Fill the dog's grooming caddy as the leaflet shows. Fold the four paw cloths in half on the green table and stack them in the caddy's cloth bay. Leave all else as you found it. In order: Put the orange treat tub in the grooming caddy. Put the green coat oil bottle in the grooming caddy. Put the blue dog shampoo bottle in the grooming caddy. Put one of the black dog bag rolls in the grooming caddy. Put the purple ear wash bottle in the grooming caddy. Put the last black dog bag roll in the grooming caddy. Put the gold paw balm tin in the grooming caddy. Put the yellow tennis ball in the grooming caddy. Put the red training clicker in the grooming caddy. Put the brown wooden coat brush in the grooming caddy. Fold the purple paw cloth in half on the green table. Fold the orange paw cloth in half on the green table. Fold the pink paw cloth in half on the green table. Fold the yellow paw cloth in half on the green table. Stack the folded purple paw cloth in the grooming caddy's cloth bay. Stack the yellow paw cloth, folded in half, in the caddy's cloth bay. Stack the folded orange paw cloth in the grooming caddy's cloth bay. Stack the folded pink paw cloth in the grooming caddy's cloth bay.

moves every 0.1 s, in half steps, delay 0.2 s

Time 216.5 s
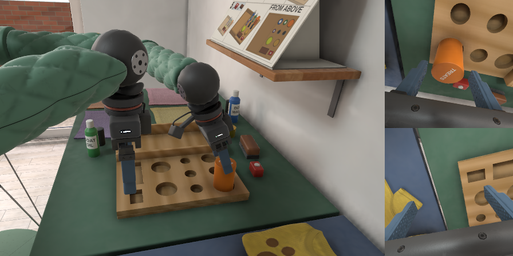C526 R474577356500600500474500597110e401540255 L523588390533594508476500597068e440540495

L471476585501510494500
L473484595501510494500e487502591
L473486593501512494500e483502589
L474486594501512494500e478502592
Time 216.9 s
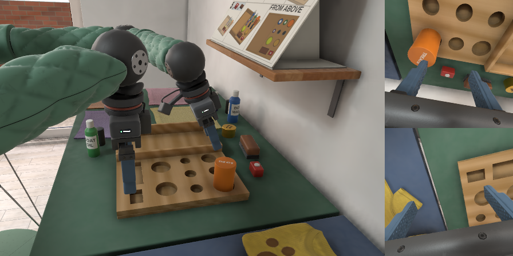C526 R473577356500600500474500597110e401540255 L518582403537593507481500598068e438537509

L473488593501512494500e473504593
L473488593500510496500e472504586
L474488594500510496500
L479490594501512494500
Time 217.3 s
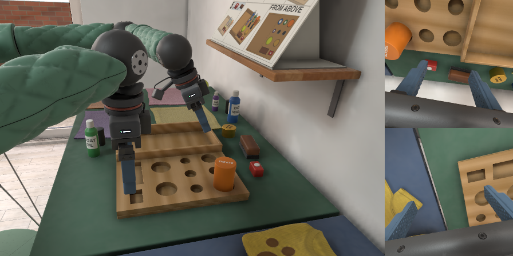C526 R473577356500600500474500597110e401540255 L513580422542591504490500599068e433536530

L483488596501512494500
L483490596501514494500e459508581
L486492597500514496500e454508581
L490492596498514494500e452510578
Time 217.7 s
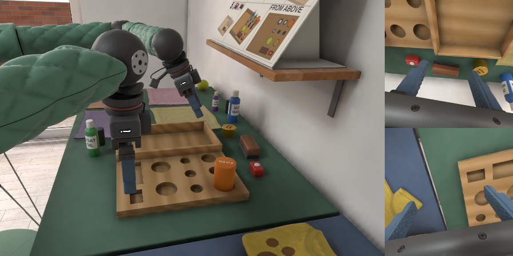C526 R474577356500600500474500597110e401540255 L510578445546589500500500600068e423536555

L493494597498514494500e450514574
L497494596501514494500
L500494597500514496500
L503494595498516494500
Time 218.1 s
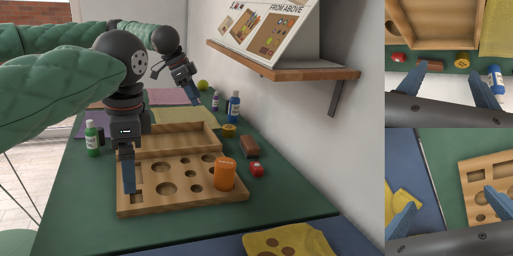C526 R473577356500600500474500597110e400540255 L509577465550587495510500599068e412538573

L503496595498516494500e450516555
L504496597498516494500
L506496596498516494503
L512498594500516496500
